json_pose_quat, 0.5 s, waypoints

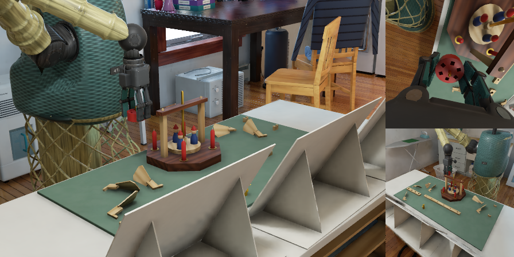R 561 -254 173, 0 -1 -100, 100 -3 0, 54. Base. Camera 1742 -1377 702, -61 72 -34, 77 64 -2
{"arm": {"position": [0.561, -0.254, 0.173], "rotation": [0.003, 0.717, 0.697, -0.002], "gripper": 0.054}, "base": [0.000, 0.000, 0.000]}

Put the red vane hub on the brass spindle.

{"arm": {"position": [0.605, -0.165, 0.253], "rotation": [-0.003, 0.707, 0.707, -0.003], "gripper": 0.046}, "base": [-0.001, 0.000, 0.000]}
